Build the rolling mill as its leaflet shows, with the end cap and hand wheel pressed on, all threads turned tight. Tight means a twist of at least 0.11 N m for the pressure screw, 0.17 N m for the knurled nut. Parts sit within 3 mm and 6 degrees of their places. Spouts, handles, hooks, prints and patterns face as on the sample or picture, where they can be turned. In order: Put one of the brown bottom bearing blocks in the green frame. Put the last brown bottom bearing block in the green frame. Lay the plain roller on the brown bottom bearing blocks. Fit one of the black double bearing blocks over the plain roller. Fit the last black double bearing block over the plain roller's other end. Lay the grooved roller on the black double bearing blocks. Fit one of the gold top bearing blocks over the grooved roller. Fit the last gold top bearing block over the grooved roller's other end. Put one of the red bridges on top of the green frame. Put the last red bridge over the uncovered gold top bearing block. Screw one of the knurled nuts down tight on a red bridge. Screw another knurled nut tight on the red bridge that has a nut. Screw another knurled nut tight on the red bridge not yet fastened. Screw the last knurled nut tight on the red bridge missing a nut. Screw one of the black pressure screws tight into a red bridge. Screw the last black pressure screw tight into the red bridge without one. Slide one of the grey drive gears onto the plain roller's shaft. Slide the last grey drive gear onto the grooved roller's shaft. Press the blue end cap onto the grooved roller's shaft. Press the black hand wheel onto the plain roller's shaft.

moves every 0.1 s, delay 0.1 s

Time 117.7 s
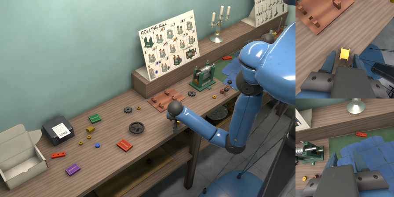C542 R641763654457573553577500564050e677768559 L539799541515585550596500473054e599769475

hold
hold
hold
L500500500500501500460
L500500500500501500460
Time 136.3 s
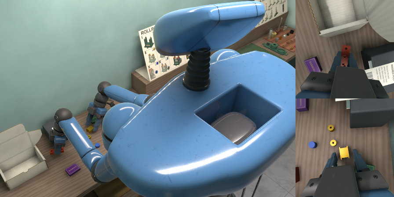C542 R422800528465586461426500567050e507734505 L387795484471596493476500597023e454757429

R500500500
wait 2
R500499499500500500460
R500499499500500500460
R501500500500500500460
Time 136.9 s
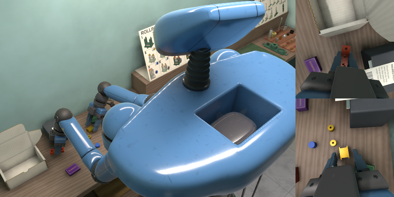C542 R422801528465586462426500567050e507734505 L387795484471596493476500597023e454757429

hold
R500499500500500500460
R500499500500500500465
hold
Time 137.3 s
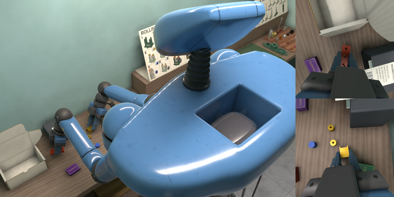C542 R422801528465586461426500567026e507734505 L387795484471596493476500597023e454757429

hold
L501499499
R500495499 L503497496500502500500
R501490499 L507496492500505500500
R502484500501502500500 L513492488500509499500
R504479501501505499500 L519488485500513499500
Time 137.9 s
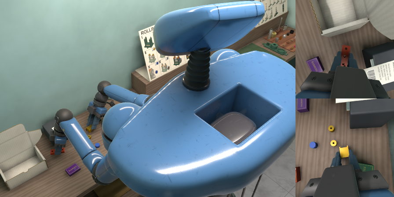C542 R422799528465586462426500567026e507735504 L388795482471596494479500598023e455758427

R506478502501509497500 L522484490501516499500
R508480503501513496500 L524480499501518498500
R510483504501515496500 L524476510500518499500
R511487505501517495500 L524474519501518500500
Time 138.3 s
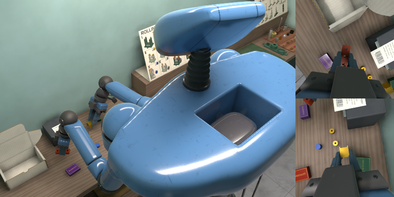C542 R425790529464588468436501577026e511741501 L398788479473596502503499600023e461762421

R511488505501518495500 L523473523503518502500
R511487505502517496500 L522474523504518503500
R511487505502517497500 L521474523505517504500
R511487504502518497500 L520474523506517504500
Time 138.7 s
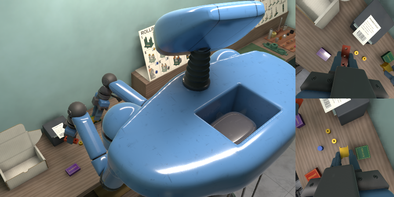C542 R429784531463591480459503591026e516746498 L408777488472595513531496595023e463762424

R511487504502518498500 L519476524505517504500
R511488505502518499500 L517480527502517503500
R511488506501518499500 L513487530499517502500
R510487505501518499500 L510493533496517500500
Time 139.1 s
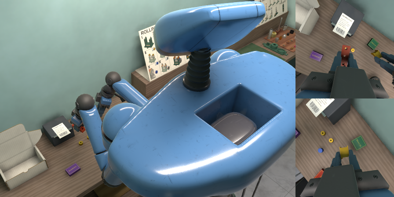C542 R434778533462592494486501599026e519750495 L416766499472592526555493583023e464760428

R510487505502518500500 L507497533495515499500
R511487505502518500500 L504499529496513500500
R511487505502518501500 L503499521498510500500
R512487504502518502500 L502499513499506500500
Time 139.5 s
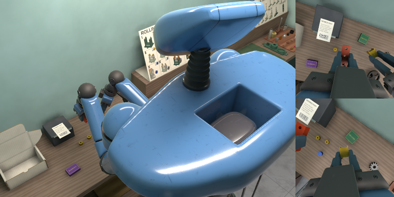C542 R439773536463593507514499599026e522753492 L419765513478594526573498569023e461755439

R512486504502518502500 L501499505
R511486505502518502500
R511487505501518503500
R511487504502518504500
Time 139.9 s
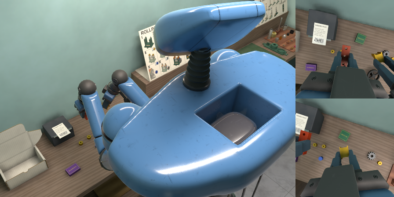C542 R444767538464591520541496591026e524755490 L420765517479594526576499565023e461753441

R511486505502518504500 L500499500
R511486505502517504500
R511488504502515504500
R509489503502514504500
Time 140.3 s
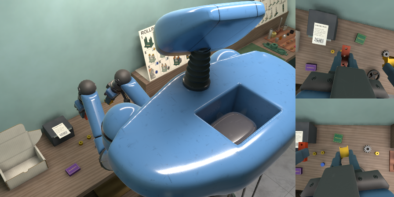C542 R449761540465588532565498576026e525756488 L420765517479594526576499565023e460753441

R506491502502510504500
R504495501501506502500 L500499499500501500500
R502498501
hold
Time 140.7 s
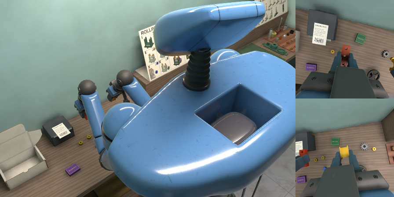C542 R452758542467586540576500565026e526757486 L420765517480594526577499564023e460753441

R500499500
L501499500
hold
hold
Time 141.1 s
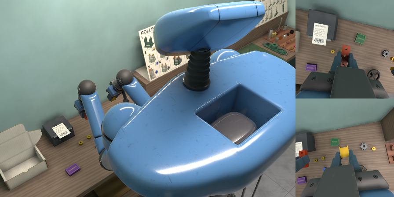C542 R452758542467586540577500564026e526757487 L420765517480594526577499564023e460753441

R501499499
L501499500
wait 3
B500499500
B499496500
B499491500
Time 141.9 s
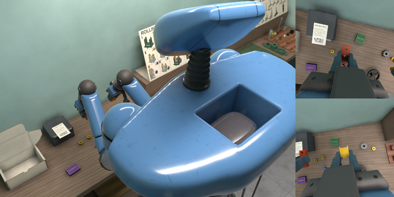C542 R452758542467586540576500564026e526757487 L420765517480594526577499564023e461753441

B499485500
R503499501500500501500 B498480500
B497475500
B497471500
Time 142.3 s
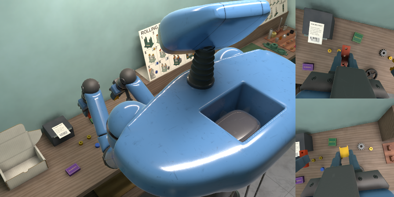C542 R457758545467586540576500564026e531757490 L425765520480594526577499564023e466753444

B496468500
B496464500
B495460500
B495456500
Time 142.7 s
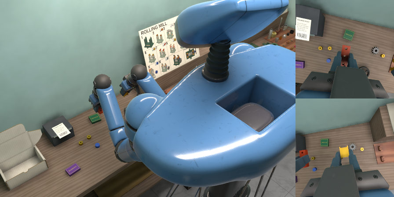C542 R469758553467585540576500564026e543757498 L437765528480594526577499564023e478753452

B495453500
B495449499
B494447499
B493445500
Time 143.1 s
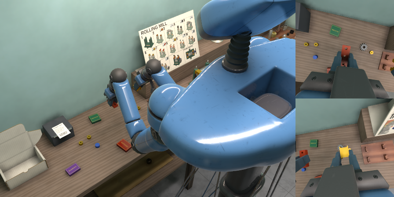C542 R487758565467585540577500564026e561757510 L455765540480594526577499564023e495753464

B493443500
B493441500
B493440500
B493439500
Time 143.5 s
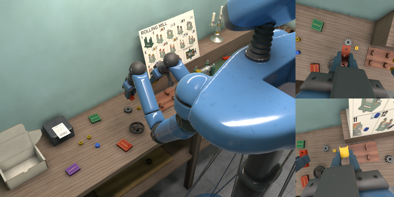C542 R509758579467585540577500564026e582757524 L476765554480594526577499564023e517753478

B494439500
B494439500
B493439499
B493440499
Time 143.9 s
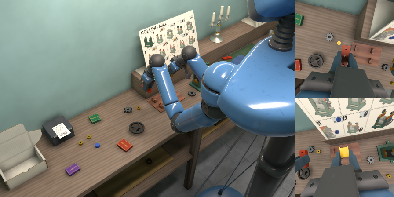C542 R532758594467585540577500564026e605757539 L499765570480594526577499564023e540753494

B493442500
B493443500
B493444500
B494447500
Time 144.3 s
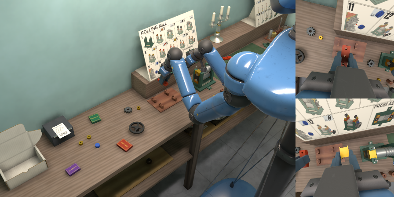C542 R554758609467585540577500564026e628757554 L522765584480594526577499564023e562753508

B495450500
B495453500
B495456500
B495459499
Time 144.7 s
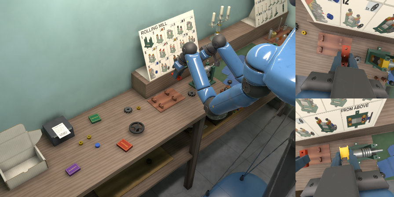C542 R573758622467585540577500564026e647757566 L541765597480594526577499564023e581753521

B496463499
B496468500
B497472500
B498476500
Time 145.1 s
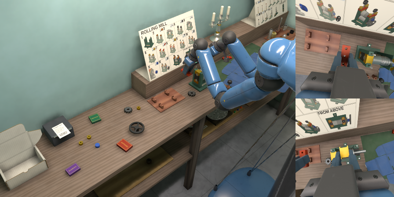C542 R588758631467585540577500564026e661757575 L555765607480594526577499564023e595753530

B498481500
L499500499 B498486500
B499490500
hold
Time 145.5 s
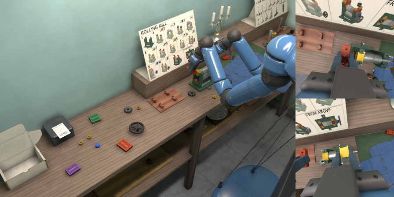C542 R595758636467585540577500564026e669757580 L563765612480594526577499564023e603753535

hold
hold
hold
hold
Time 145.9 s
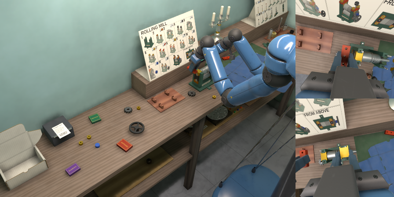C542 R596758637467585540577500564026e669757581 L563765612480594526577499564023e604753536

hold
hold
R501501500
R502504499
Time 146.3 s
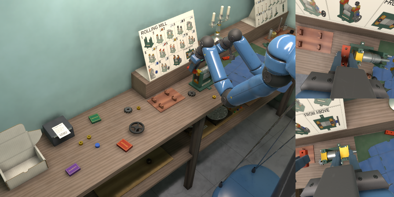C542 R596758637467585540577500564026e669757581 L563765612480594526577499564023e603753536

R503505499
R503505500
R503505500
R503504500
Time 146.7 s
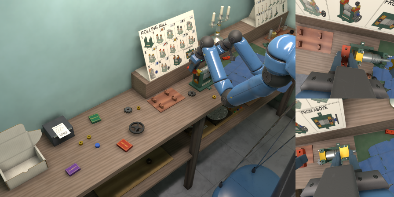C542 R597760637467585540577500564026e671758580 L563765612480594526577499564023e604753536

R501502500
R500500499500501500500
hold
hold
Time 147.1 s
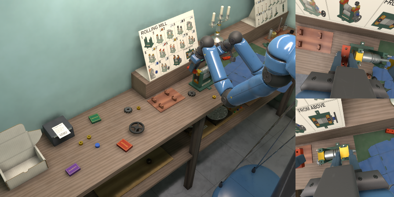C542 R597761637467585540577500564026e672759580 L563765612480594526577499564023e604753536

R500502500
R500505500500499501500
R500510500
R500514500
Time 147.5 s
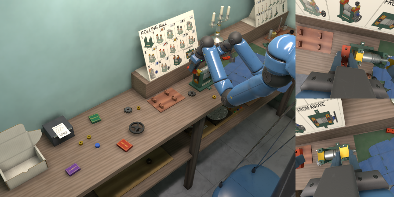C542 R597763637466585540577500564026e673759580 L563765612480594526577499564023e604753536

R500514500
R500512499
R501511499
R501509499
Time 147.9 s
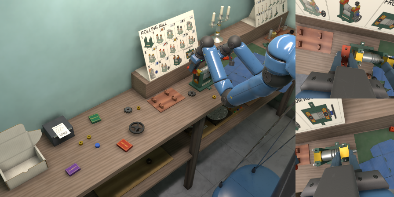C542 R597769637466585540577501564026e675760578 L563765612480594526577499564023e604753536

R501508500
R501511499
R501512500
R500511500
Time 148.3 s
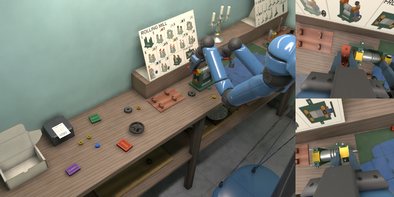C542 R597771637464584541577501564026e677761577 L564765612480594526577499564023e604753536

hold
hold
hold
R500500500
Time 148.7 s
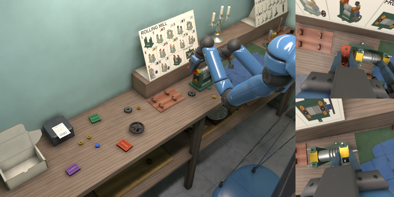C542 R597773637466585540577501564026e677761577 L563765612480594526577499564023e604753536

R500498500
R500492500
R500485500
R501483500
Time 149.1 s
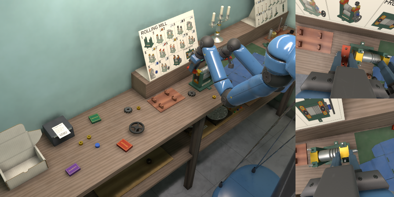C542 R597772637466586539577501564026e676761577 L563765612480594526577499564023e604753536

R501485499
R500489499
R500492500
R500496500
